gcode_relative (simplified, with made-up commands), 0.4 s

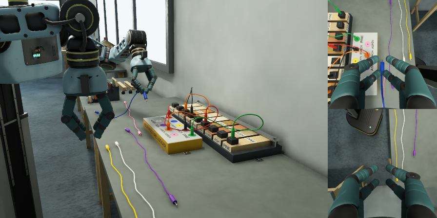R 443 -364 228, -4 8 -100, 91 42 0, 14, tips 19 -15 131, 19 15 131, -19 15 131, -19 -15 131. L 430 159 206, 24 -44 -87, -87 -49 0, 14, tips 19 15 131, 19 -15 131, -19 -10 131, -19 8 130. Base. Camera 692 -868 419, -17 95 -27, 98 18 -2

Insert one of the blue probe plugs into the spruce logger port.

T1 G91 G1 X0.0 Y0.0 Z0.0 A0.0 B0.0 C0.0 S14.1
T2 G91 G1 X39.1 Y40.4 Z-8.8 A20.8 B11.4 C2.4 S13.5
